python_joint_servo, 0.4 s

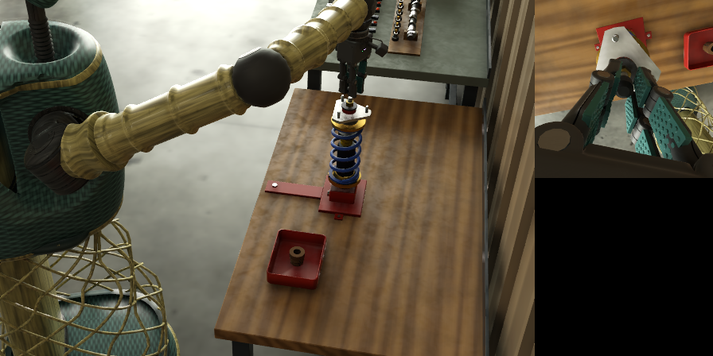R joints 123 20 64 85 -58 -82 106, 795 1 375, -1 0 -100, -78 -63 1, 17. Torso joints 578. Base. Camera 280 -1698 1490, 13 77 -63, 98 -17 0
arm.servo_j([2.142, 0.356, 1.118, 1.486, -1.010, -1.424, 1.850])
arm.gripper.move(0.017)
torso.move(0.578)
base.move(0.000, 0.000, 0.000)

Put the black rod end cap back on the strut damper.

arm.servo_j([2.139, 0.357, 1.114, 1.494, -1.015, -1.411, 1.854])
arm.gripper.move(0.000)
torso.move(0.577)
